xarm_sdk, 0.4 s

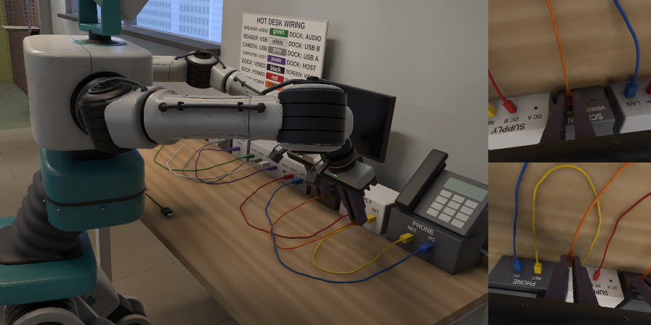R 577 -240 842, 49 8 -87, -15 99 0, 11. L 630 -39 811, 51 8 -86, -16 99 0, 12. Base. Camera -77 -934 1284, 43 84 -34, 90 -44 6
right.set_servo_cartesian([577.0, -240.4, 841.9, 179.7, 30.1, -171.5])
right.set_gripper_position(72)
left.set_servo_cartesian([629.5, -39.3, 811.5, 179.9, 30.9, -171.0])
left.set_gripper_position(80)
base.move(0.0, 0.0, 0.0)

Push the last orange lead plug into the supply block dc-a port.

right.set_servo_cartesian([578.4, -230.6, 842.2, 179.7, 30.1, -171.5])
right.set_gripper_position(0)
left.set_servo_cartesian([626.8, -38.9, 821.2, 180.0, 31.5, -171.0])
left.set_gripper_position(138)
